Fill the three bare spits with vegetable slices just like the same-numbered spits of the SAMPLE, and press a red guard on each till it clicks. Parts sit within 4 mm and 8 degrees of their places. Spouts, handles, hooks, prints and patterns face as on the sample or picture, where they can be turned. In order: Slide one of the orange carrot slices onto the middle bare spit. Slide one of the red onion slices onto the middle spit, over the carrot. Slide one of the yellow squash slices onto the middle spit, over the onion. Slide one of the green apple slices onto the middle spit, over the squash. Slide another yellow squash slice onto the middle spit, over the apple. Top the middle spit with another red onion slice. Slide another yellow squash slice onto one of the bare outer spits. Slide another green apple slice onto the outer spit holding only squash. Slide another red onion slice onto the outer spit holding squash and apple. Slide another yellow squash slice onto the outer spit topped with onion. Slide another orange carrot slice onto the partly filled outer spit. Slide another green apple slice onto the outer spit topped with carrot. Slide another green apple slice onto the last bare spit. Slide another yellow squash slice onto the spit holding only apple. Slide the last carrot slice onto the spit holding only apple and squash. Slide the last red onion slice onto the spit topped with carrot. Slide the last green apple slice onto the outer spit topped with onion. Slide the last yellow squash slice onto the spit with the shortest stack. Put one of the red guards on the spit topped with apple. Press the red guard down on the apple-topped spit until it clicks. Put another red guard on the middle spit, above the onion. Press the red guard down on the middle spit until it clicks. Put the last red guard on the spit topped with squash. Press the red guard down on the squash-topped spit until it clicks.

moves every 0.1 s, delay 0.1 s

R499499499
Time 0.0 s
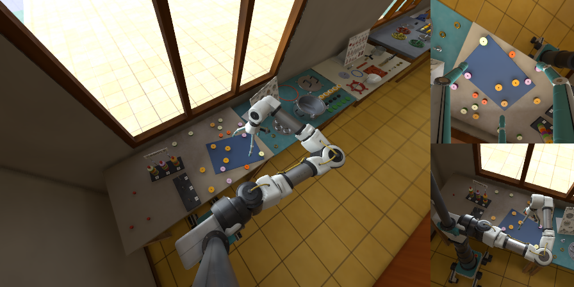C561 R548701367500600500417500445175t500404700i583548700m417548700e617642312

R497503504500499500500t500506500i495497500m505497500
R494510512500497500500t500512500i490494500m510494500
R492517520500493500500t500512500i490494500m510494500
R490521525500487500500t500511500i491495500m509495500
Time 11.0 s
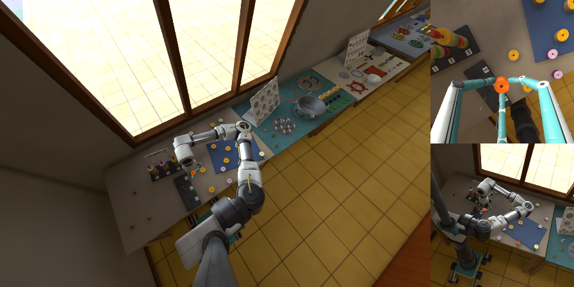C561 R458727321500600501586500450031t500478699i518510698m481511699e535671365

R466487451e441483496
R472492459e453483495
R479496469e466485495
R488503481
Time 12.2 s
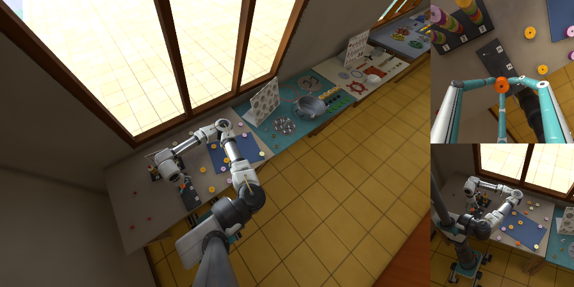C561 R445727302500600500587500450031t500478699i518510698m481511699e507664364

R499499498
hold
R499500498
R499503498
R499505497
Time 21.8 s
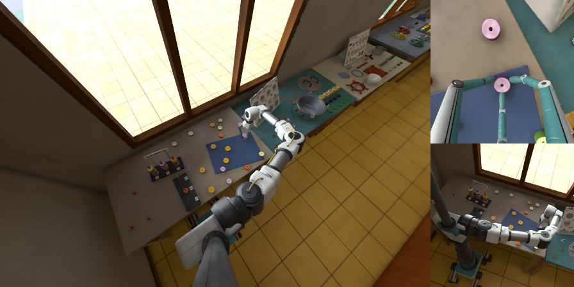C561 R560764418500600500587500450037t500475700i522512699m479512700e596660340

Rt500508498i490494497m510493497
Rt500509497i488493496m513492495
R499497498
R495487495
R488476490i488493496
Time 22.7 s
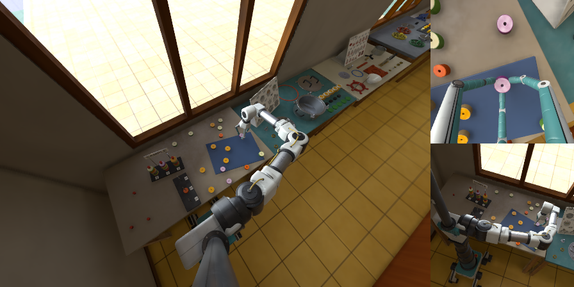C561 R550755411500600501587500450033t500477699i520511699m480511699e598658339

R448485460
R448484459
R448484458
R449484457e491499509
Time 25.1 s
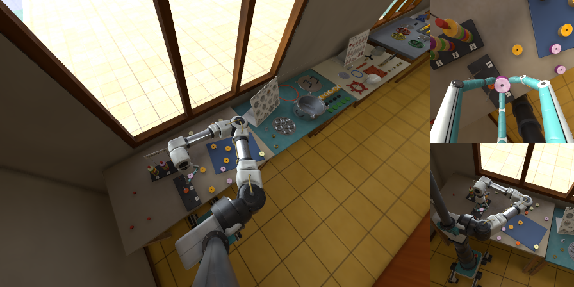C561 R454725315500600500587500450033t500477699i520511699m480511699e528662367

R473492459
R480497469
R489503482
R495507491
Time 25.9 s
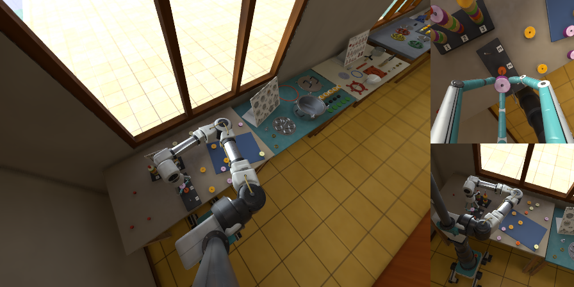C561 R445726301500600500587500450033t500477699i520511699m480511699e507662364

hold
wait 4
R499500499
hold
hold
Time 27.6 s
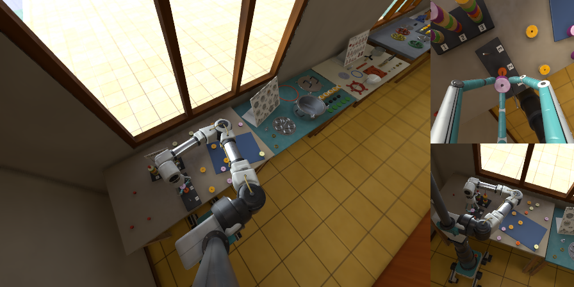C561 R445730302500600500587500450033t500477699i520511699m480511699e507665364

R500536499501500500500
R500543499
R500545499
R500543499
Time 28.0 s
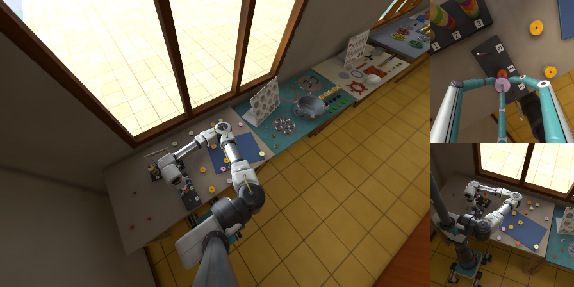C561 R445742302500600500587500450033t500477699i520511699m480511699e508671363

R499536499
R500528499t500506498i490494497m509494497
R499516499t500502499i497498499m503498499
R500507499t500499500i501500500m500501500
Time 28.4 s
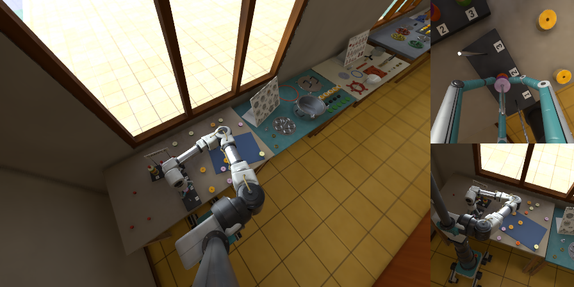C561 R445755302500600500587500450033t500477699i520512699m480511699e509678361

Rt500499500i501501500m499501500
Rt500498500i502501500m499501500
Rt500498500m499500500
Rt500499500m499500500
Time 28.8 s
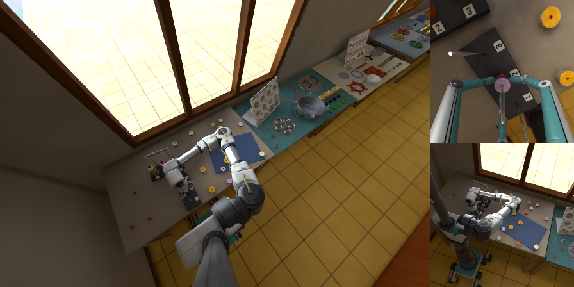C561 R445757302500600500587500450038t500475699i522513699m478513699e510679361

hold
Rt500499500
R499490498t500493500i506504500m494504500
R500476498t500491500i508505500m492505500
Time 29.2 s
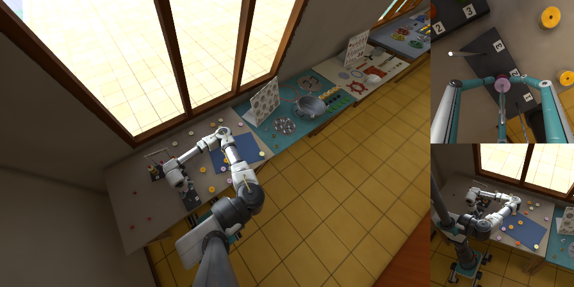C561 R445757302500600500587500450040t500473699i523513699m477513699e510679361

R499457498
R500443499
R503437504e503463509
R509439511
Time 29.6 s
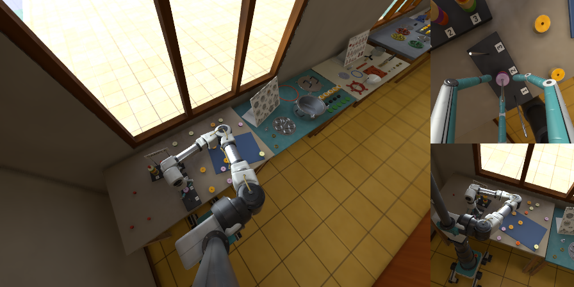C561 R444745302500600501587501450058t500465699i531518699m470517699e508674362

R519459524
R528486537
R534512546
R535527548
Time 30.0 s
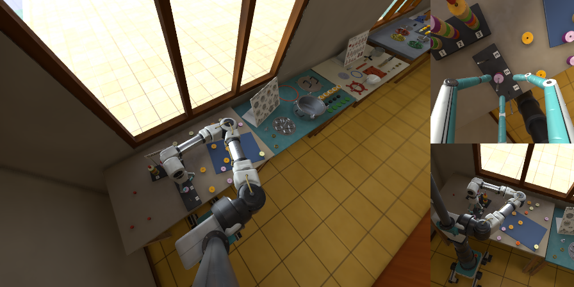C561 R450730309500600501587501450058t500465699i531518699m469518699e518664366

R534535546
R533537544
R531537542
R529536541
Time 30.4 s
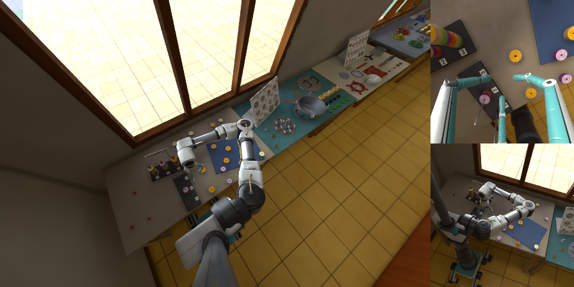C561 R462741326500600500587500450058t500465699i531518699m469518699e540667366

R524533534
R518527525
R510520514
R504515505
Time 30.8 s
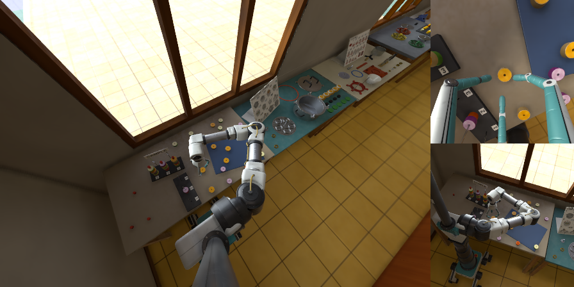C561 R470753339500600500587500450058t500465699i531518699m469518699e555670363

R501510501
R500507499
hold
hold
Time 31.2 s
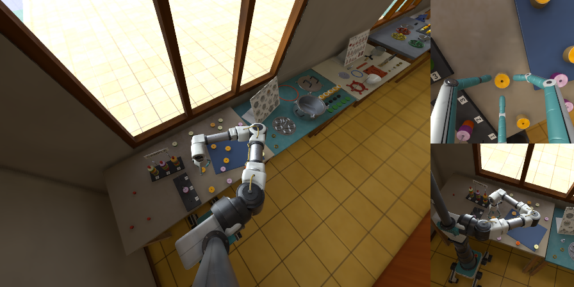C561 R472758341500600500587500450058t500465699i531518699m469518699e556672362

R499499498
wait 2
R500508498m501500500
R500517497t500502500i497498500m503498500
R500521497t500506499i492495498m509495498e502507498
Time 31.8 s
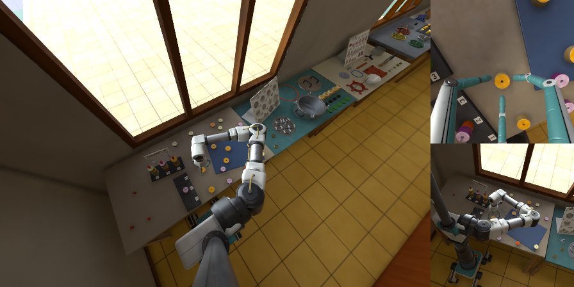C561 R472759341500600501587500450058t500465699i531518699m469518699e556672362

R500518498t500504500i497498500m503498500e502503499
R500512498t500507501i497498501m503498501e502502499
R500508498t500503501i498499501m502499501
Rt500504500i496498500m504498500
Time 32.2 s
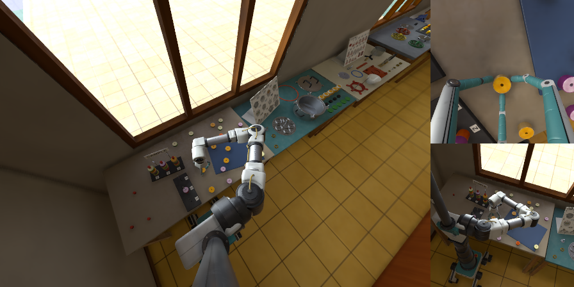C561 R472766340500600501587500450047t500470699i526515699m475515699e556674361

Rt500501500i499500500m501500500
Rt500505499i495497499m505497499
Rt500508498i490494497m511494497
Rt500511497i486492496m514492496
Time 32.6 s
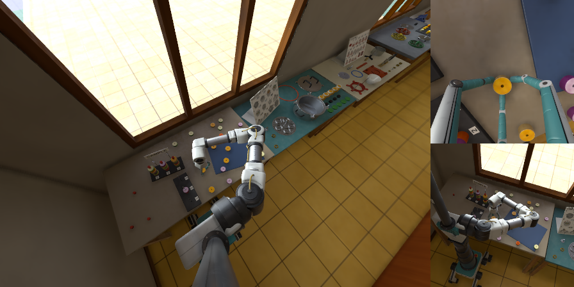C561 R472767340500600501587500450040t500474699i523513699m478513699e556675361

R499497499
R498487496t500509498m513492496
R495474492
R488462482
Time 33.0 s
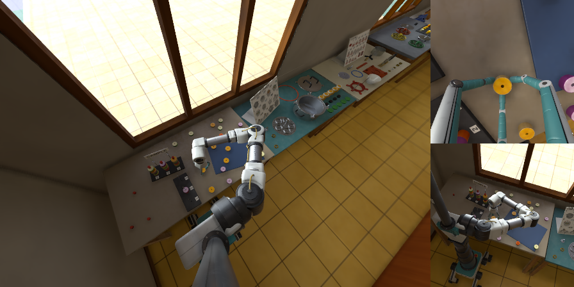C561 R472765340500600500587500450038t500475699i523513699m478513699e555675361

R481456473
R475455464
R472455461
R472456459e456486509
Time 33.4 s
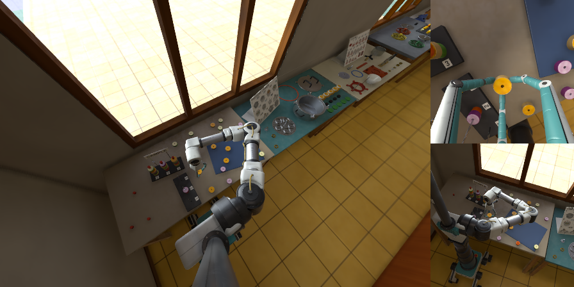C561 R465750330500600501587501450038t500475699i523513699m478513699e548671364

R472456459
R473457459
R472458459
R472462460
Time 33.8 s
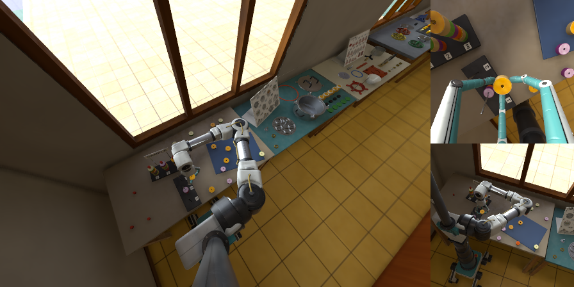C561 R455735317500600501587501450038t500475699i523513699m478513699e530666366

R473469461
R477479465
R482488472
R489499483
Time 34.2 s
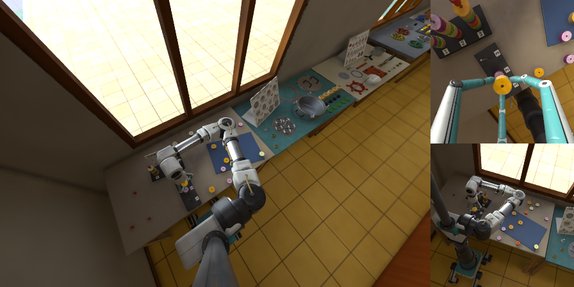C561 R448725305500600501587500450038t500475699i523513699m478513699e511662365

R495505492
R499508497i487494496m514493496
R500507499
R500505499
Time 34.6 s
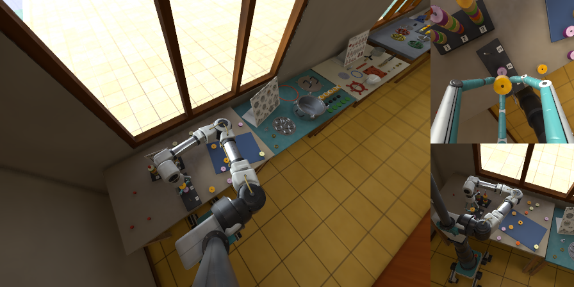C561 R445726302500600500587500450038t500475699i523513699m478513699e506663364

hold
R500501498
hold
hold
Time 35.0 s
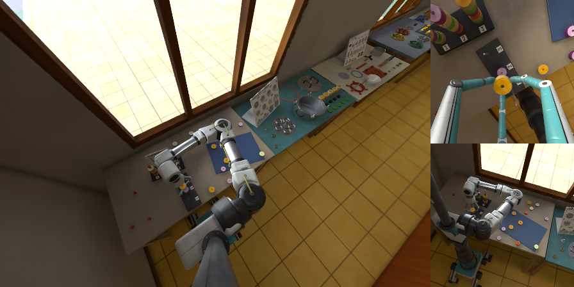C561 R445728302500600500587500450038t500475699i523513699m478513699e507664364

hold
R498501499
R497503499
R498505498
R499506498
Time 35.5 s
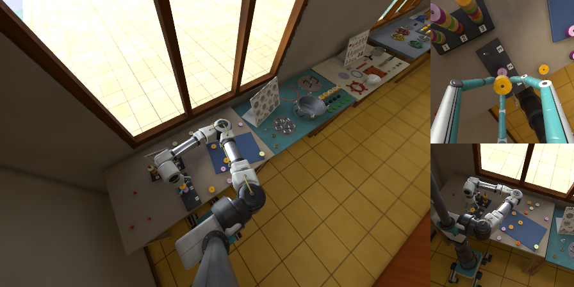C561 R445729302500600500587500450038t500475699i523513699m478513699e506664364

R499507498
R499510499
R499520499
R500531499
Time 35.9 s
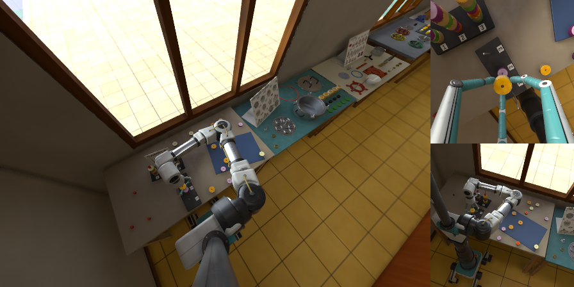C561 R444732301500600500587500450038t500475699i523513699m478513699e506666363

R500542499
R500547498
R500544498
R500535498t500506499i490495498m511495497
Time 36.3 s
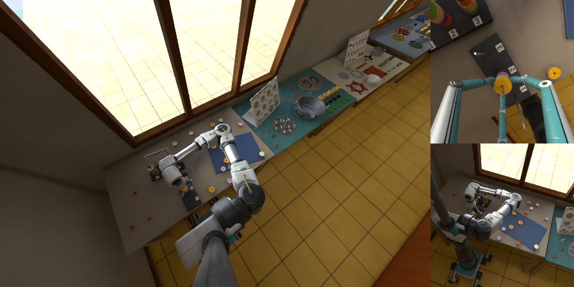C561 R444746301500600500587500450038t500476699i523513699m478513699e508673362

R500521499t500502499i497498499m504498499
Rt500499500i501500500m499500500
R499502498t500499500i501501500m499501500
Rt500498500i501501500m498501500
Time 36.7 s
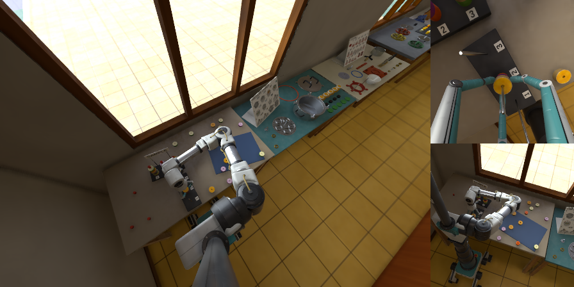C561 R444754302500600500587500450041t500474699i524514699m477514699e509678361

Ri501501500
R500499499
Rt500499500m499501500
Rm499501500
Rt500498501m499500500
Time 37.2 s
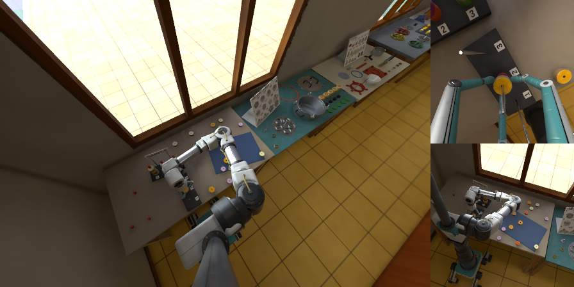C561 R444754302500600500587500450044t500472699i525515699m476515699e509678361

R500492498t500493501i505503500m495502500
R500478498
R500461499m496502500
R499446499e497469507
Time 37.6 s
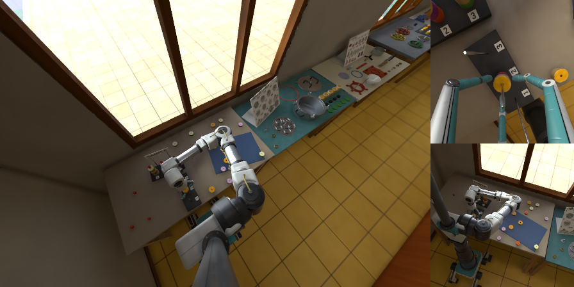C561 R444750301500600500587500450055t500465700i530517699m471517699e509677361

R503442507
R509446519
R517462535
R523481548499500500500
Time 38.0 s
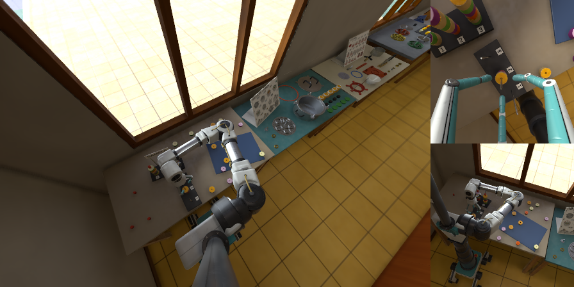C561 R447731306500600501587501450057t500465700i530518699m470517699e510666365

R527498556
R528507559
R528511559
R527511559
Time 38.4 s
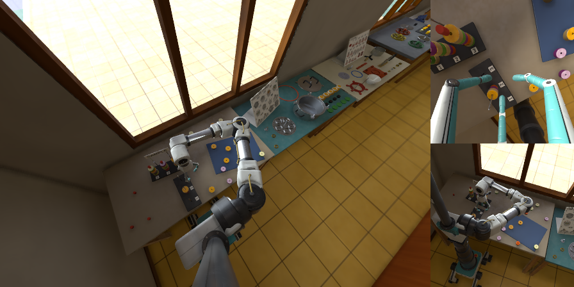C561 R455730325499600499587500450057t500465700i530518699m470517699e531663367

R527511559
R527511559
R527512559
R527512559
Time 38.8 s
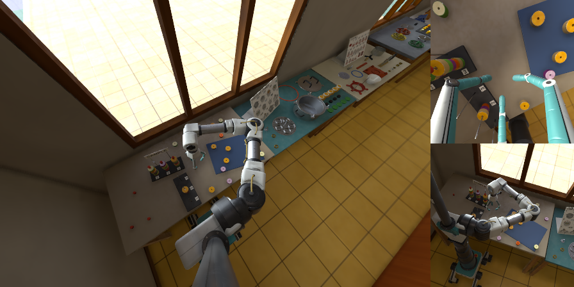C561 R465734346500600499587500450057t500465700i530518699m470517699e550663365

R528511559e536496490
R527511559e530495491
R527511559
R527511559
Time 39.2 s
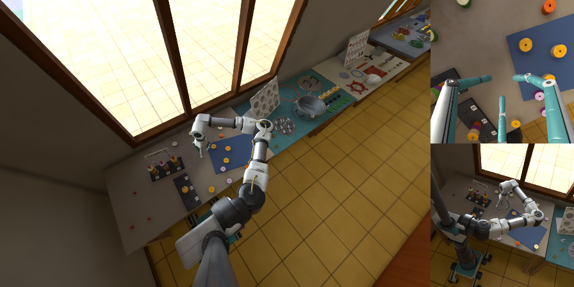C561 R474739368500600499587500451057t500465700i530518699m470517699e562662362

R528511559
R528510559
R528511559
R528511559
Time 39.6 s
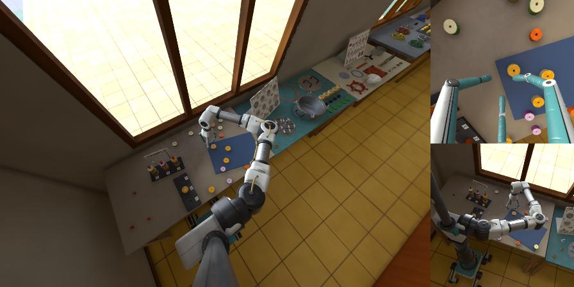C561 R484743389500600499587500450057t500465700i530518699m470517699e567663359

R528511559
R527511559
R527511559
R527511559
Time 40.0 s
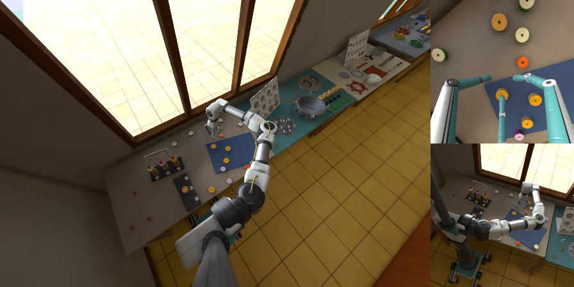C561 R494748410500600499587500450057t500465700i530518699m470517699e567664359

R526511558
R525511555
R522511547
R517512536
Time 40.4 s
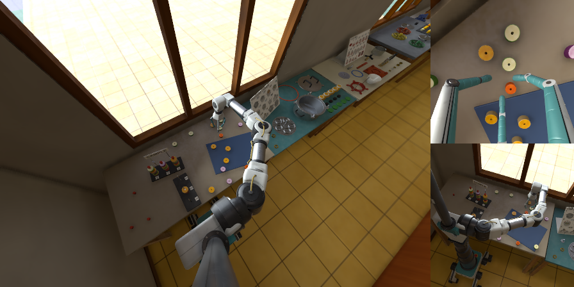C561 R503752431499600499587500450057t500465700i530518699m470517699e560666361

R511511523
R506511511
R502508503
R500506499
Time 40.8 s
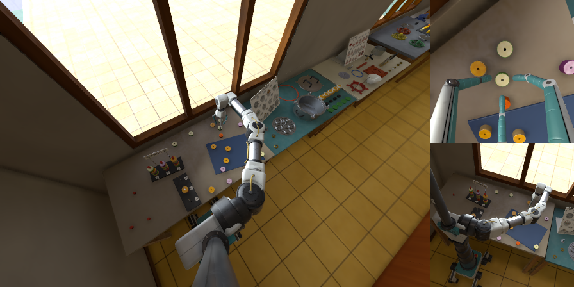C561 R507757439500600499587500450057t500465700i530518699m470517699e553668363

hold
hold
hold
R500499498
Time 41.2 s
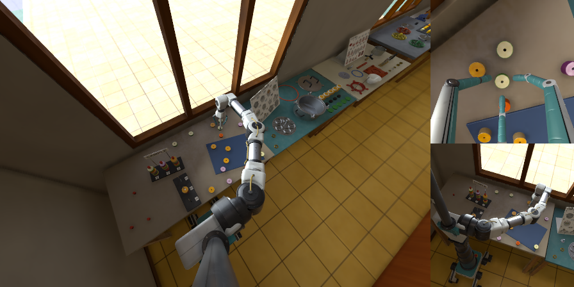C561 R507758439500600500587500450057t500465700i530518699m470517699e552669363

hold
hold
R500507496t500503500i498498500m503498500
R500516495t500507498i492495498m508495498
R500520495t500502500i498499500m502499500
